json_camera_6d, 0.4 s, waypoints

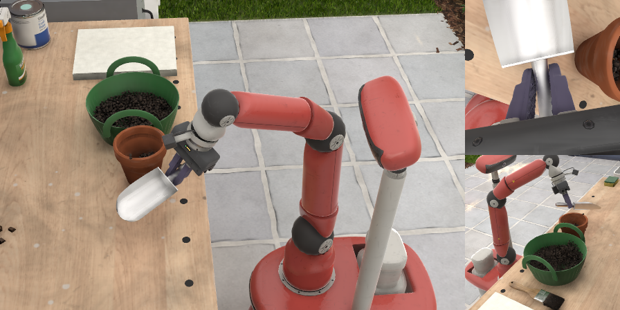R -129 46 1490, -47 64 61, -65 -72 24, 16. Camera 2030, 2 -74 -67
{"arm": {"position": [-0.129, 0.046, 1.490], "rotation": [-0.595, 0.289, -0.750, -0.655, -0.715, 0.244], "gripper": 0.016}}

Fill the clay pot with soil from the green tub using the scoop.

{"arm": {"position": [-0.127, 0.122, 1.504], "rotation": [-0.639, 0.195, -0.744, -0.656, -0.643, 0.395], "gripper": 0.000}}
